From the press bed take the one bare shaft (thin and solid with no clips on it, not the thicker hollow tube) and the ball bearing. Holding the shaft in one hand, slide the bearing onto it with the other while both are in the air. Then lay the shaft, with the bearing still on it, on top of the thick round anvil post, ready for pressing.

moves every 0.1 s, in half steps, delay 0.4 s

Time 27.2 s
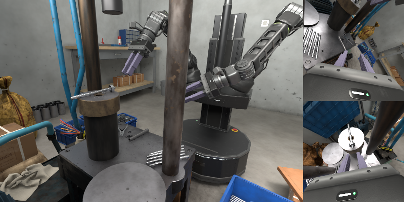C518 R475525421455580461435500576026e527461529 L538552433418551528497448585046e652464445

hold
hold
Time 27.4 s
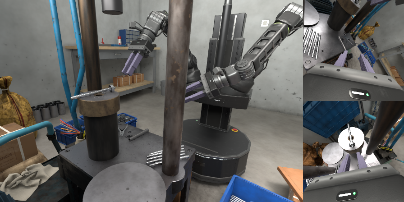C518 R475525421455581462435500576026e527462529 L538552433418551528497448586046e652464445

hold
hold
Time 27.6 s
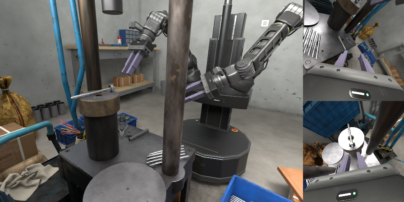C518 R475525421455581462435500576026e527462529 L538552433418551528497448586046e652464445

hold
hold
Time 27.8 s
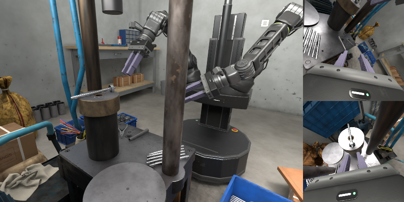C518 R475525421455581462435500576026e527462529 L538552433418551528497448586046e652464445

hold
hold
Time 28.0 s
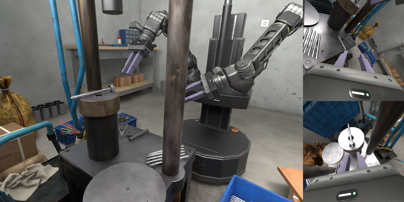C518 R475525421455581462435500576026e527462529 L538552433418551528497448586046e652464445

done
